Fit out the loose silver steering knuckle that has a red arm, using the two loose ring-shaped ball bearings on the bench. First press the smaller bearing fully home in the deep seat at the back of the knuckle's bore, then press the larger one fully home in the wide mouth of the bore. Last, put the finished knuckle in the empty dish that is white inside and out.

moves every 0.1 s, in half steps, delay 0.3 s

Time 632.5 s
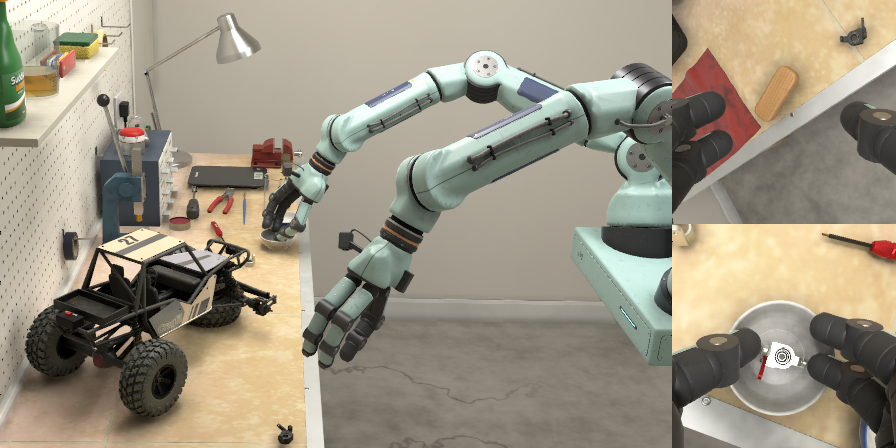C521 R475701767448585493462483591029t500475675i515525677m485528677e592610788 L506663551455587479543542580078t500551677i515450678m485451678e618577593

R511436502t500486502i500513501m500510501
R526428501t500486501i500513501m500512501
R542426499i500509500
R561428495m500505500
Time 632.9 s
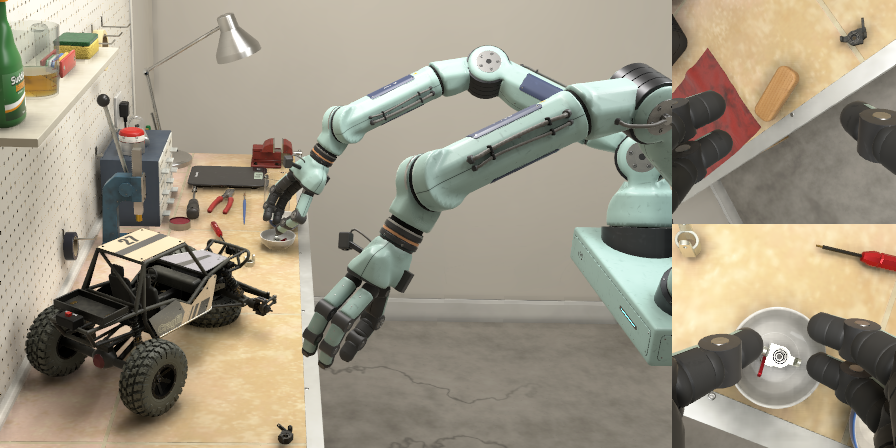C521 R475693767447585494462483591038t500469676i515529678m485530678e595604789 L506663551455587479543542580078t500551677i515450678m485451678e618577593

R577432493
R584436492
R580440493
R561456495e553444498
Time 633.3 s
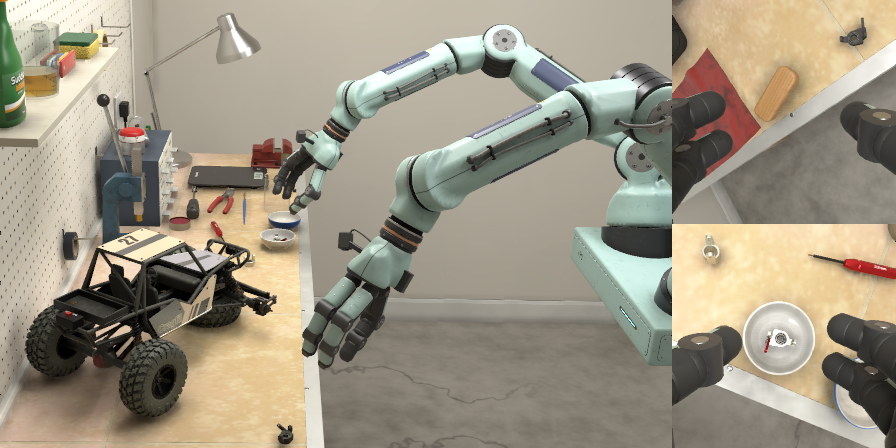C521 R486678766447585494462483591059t500458677i515540678m485540678e606588792 L506663551455587479544542580078t500551677i515450678m485451678e618577593

R539472496e535464497
R518488497
R504496499
hold
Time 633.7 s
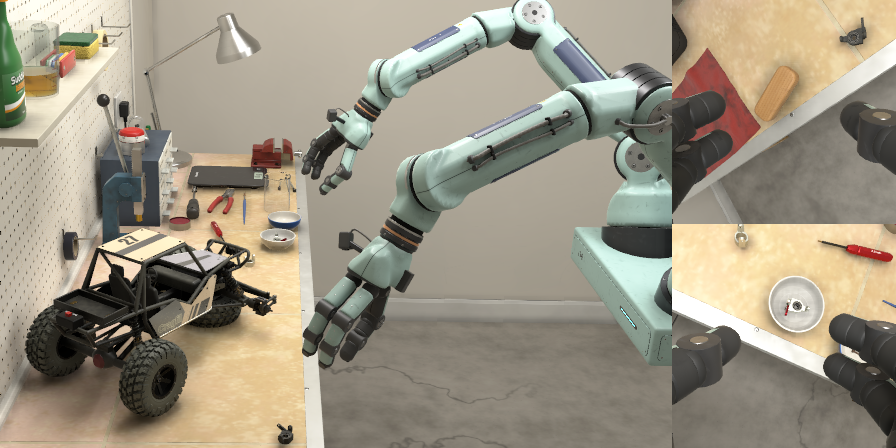C521 R501666764447584494462483591060t500458677i515540678m485541678e618576792 L506663550455587479543542580078t500551677i515450678m485451678e618577593

hold
hold
hold
hold
